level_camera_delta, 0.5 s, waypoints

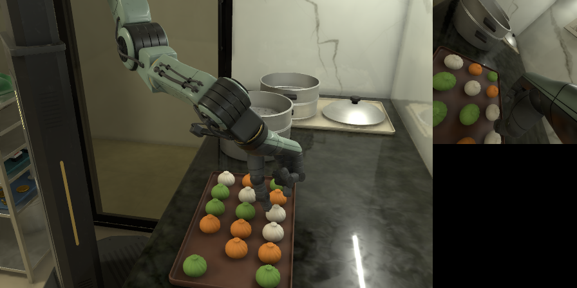R 124 459 697, 17 97 -16, 69 -1 72, 30, tips 20 23 149, 19 90 150, 8 52 89, -13 48 79. Base. Camera 1336, 0 44 90, 100 0 0

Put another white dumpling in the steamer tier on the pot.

R500537502499500500501t500500500i500500500m500500499r500500500 B500500500
